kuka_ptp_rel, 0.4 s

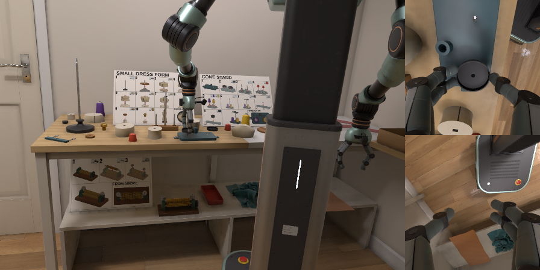R joints -43 2 98 2 -54 -90, 111 -246 767, 0 0 -100, 0 100 0, 59, tips 0 -39 145, 12 38 146, -12 38 146. L joints -24 32 89 34 -65 20, 266 420 812, 1 -3 -100, -93 -36 1, 51, tips 0 36 146, 12 -31 147, -12 -32 147. Torso joints 914. Base. Camera -1032 174 1151, 95 13 -27, 15 -99 6

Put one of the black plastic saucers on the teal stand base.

R: GRIP(59.8)
L: PTP_REL {A1 0.59, A2 -0.69, A3 -1.32, A4 -0.38, A5 0.53, A6 -0.75}
L: GRIP(35.7)
